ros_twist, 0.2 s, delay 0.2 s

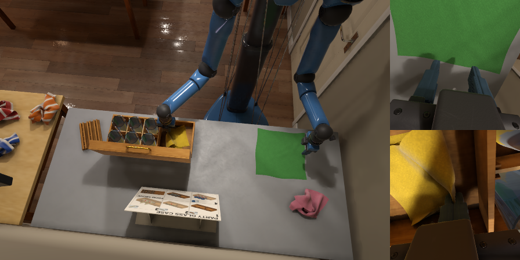R 389 -472 863, 0 0 -100, -1 -100 0, 4. L 461 282 933, 0 0 -100, -100 1 0, 48. Base. Camera 965 -260 2255, -39 -4 -92, -9 100 0

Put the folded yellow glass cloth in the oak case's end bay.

right_twist: {linear: {x: 0.000, y: -0.006, z: -0.014}, angular: {x: 0.00, y: 0.00, z: 0.00}}
right_gripper: {position: 0.000}
left_twist: {linear: {x: 0.000, y: 0.000, z: 0.000}, angular: {x: 0.00, y: 0.00, z: 0.00}}
left_gripper: {position: 0.048}
cmd_vel: {linear: {x: 0.000, y: 0.000}, angular: {z: 0.00}}
